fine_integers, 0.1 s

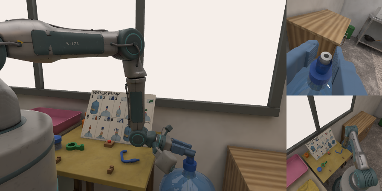R 551 -430 71, 37 -88 -30, -92 -40 3, 34. Base. Camera -159 -501 465, 90 39 -21, 41 -91 3
55082,-42978,7061,17756,-11373,12749,3384,0,0,0

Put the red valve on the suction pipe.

54460,-41664,8212,17744,-11378,12749,3384,1,-3,-2
